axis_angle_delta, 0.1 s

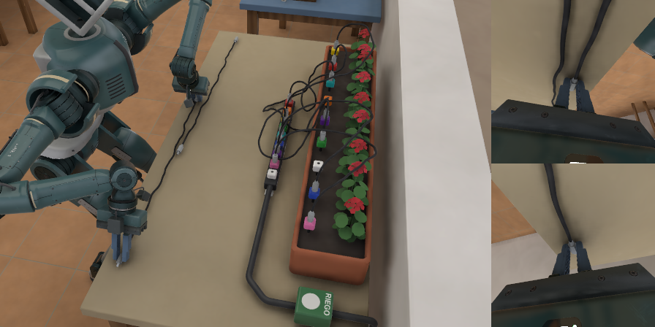R 292 -499 15, 0 -47 -88, 100 -1 0, 13. L 294 163 15, 0 47 -88, -100 0 0, 13. Base. Camera 735 -1097 1000, -15 70 -70, 98 21 0

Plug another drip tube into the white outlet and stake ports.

right position: 0.5 0.2 2.0; rotation: 0.81 -0.40 -0.42 1.8; gripper: 0.0
left position: 0.5 -0.2 1.9; rotation: -0.89 -0.34 0.31 1.6; gripper: 0.0
base: 0.0 0.0 0.0
